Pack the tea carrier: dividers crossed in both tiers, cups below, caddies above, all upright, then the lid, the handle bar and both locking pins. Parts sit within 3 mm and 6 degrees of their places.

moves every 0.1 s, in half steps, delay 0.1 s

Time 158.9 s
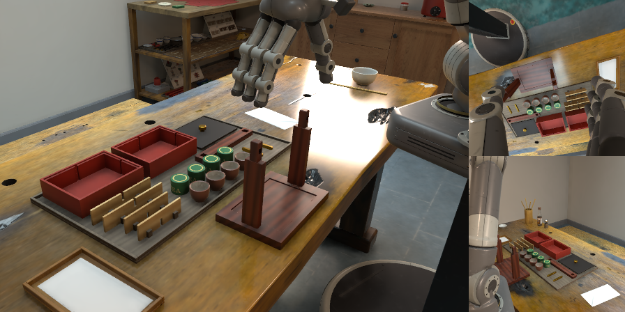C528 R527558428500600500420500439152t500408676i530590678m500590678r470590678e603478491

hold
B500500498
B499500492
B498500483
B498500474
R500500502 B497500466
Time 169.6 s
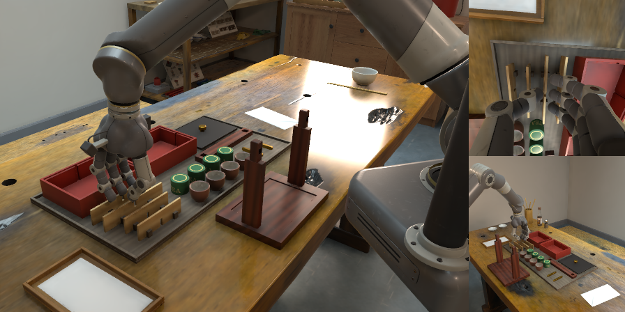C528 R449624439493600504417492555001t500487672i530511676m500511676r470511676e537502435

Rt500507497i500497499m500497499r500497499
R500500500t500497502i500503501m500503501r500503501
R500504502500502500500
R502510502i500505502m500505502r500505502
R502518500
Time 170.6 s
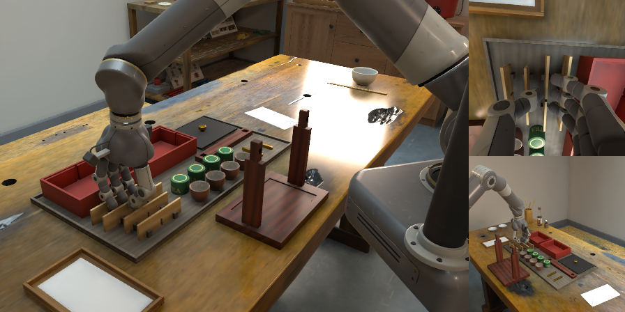C528 R449630439493600505417492556009t500483675i530515678m500515678r470515678e535505436

hold
hold
Rt500503500i500496500m500496500r500496500
Rt500504500i500495500m500495500r500495500
Rm500495500
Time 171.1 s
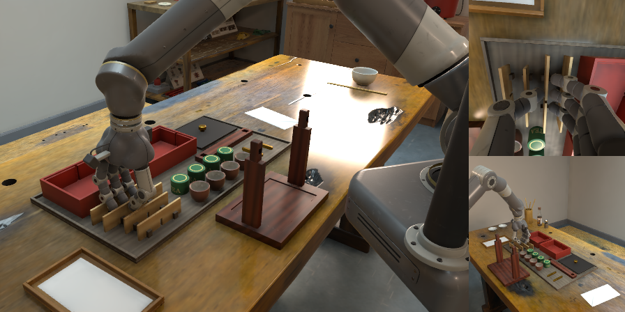C528 R449631439493600505417492556008t500483676i530515678m500515678r470515678e535505436

R502500500t500504500i500495500m500495500r500495500
Rt500504498i500498499m500497499r500498499
Rt500516492i500492496m500492496r500492496
Rt500527485i500487493m500487493r500487493
Rt500529484i500485493m500485493r500484493
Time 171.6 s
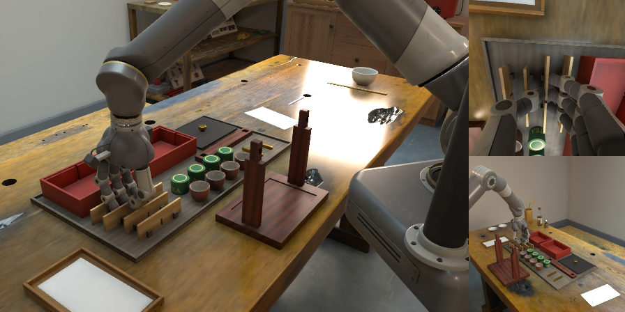C528 R449631439493600505417492556000t500487675i530510678m500510678r470510678e535505436

Rt500528484m500485493
hold
hold
R500480500
R498458500e516484501
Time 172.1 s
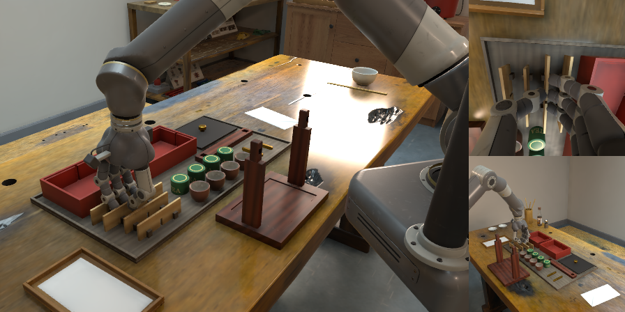C528 R449630439493600505417492556000t500488675i530510677m500510677r470510677e535505436

R492436505e520480501
R481428517500500502500
R460442529498500502500
R443464544498500502500
R434486553498500502500
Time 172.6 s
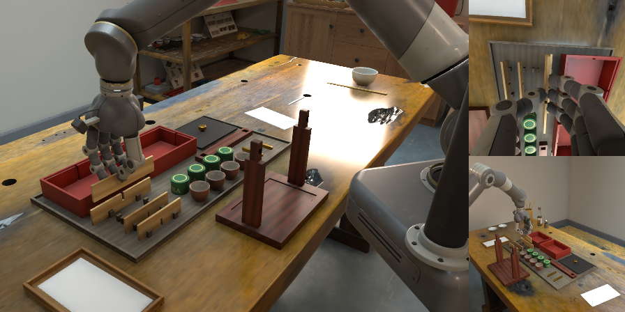C528 R442614444492600504417491556000t500488675i530510677m500510677r470510677e538502436

R430498553498500504500
R430500551498500504500
R434502549498500504500
R451508538
R470514524
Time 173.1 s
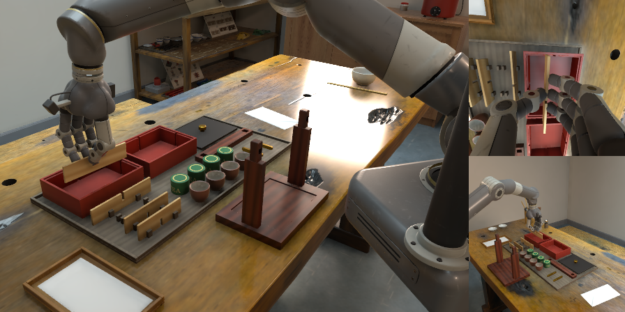C528 R423614459490599501418491556000t500488675i530510677m500510677r470510677e525522441

R487510509
R496502502500500502500
hold
hold
hold
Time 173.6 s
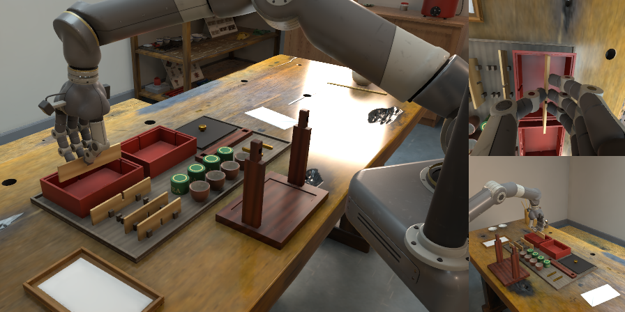C528 R421615460489599501418490556000t500488675i530510677m500510677r470510677e523525441

hold
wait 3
R502502498502500502500
R502504498502500504500
R502506500
R502510500
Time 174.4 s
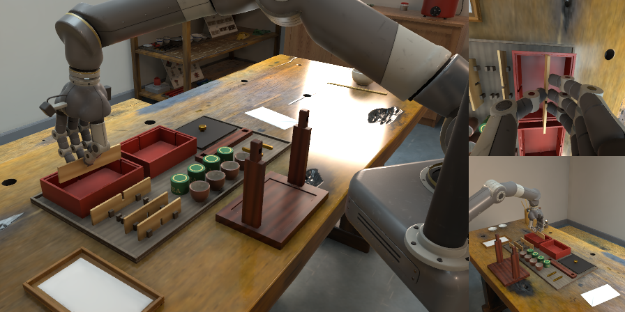C528 R421616460487599502418488556000t500488675i530510677m500510677r470510677e524523441

R500510500
R502508502502500498500
R502508502504500498500
R498508498504500498500
R498508496504500496500
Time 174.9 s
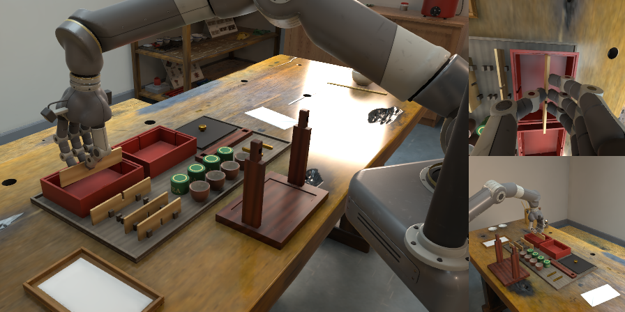C528 R421619460488599504418488556000t500488675i530510677m500510677r470510677e523524440

R498508498504500496500
R498506498504500498500
R500504498
hold
hold
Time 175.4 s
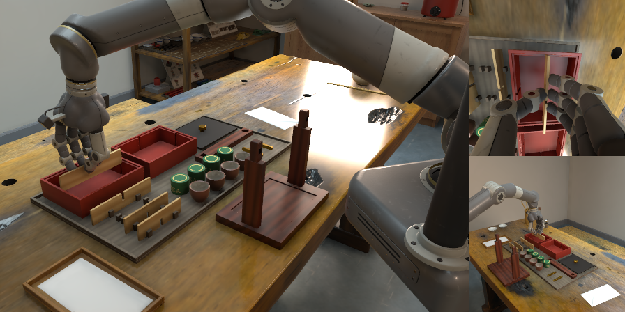C528 R421621459490599506418488555000t500488675i530510677m500510677r470510677e522526439

R500500500
hold
R500502500
R500508500
R500516500
R502524500
R502530500
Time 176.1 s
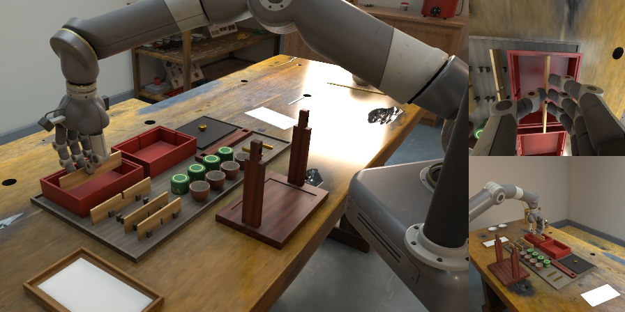C528 R421623459490599506418488555000t500488675i530510677m500510677r470510677e521527439

R500526500
R500518500t500527485r500484492
R500510500
R502508500t500521489i500489495m500488495r500488494
Rt500507497i500496499m500496499r500496499
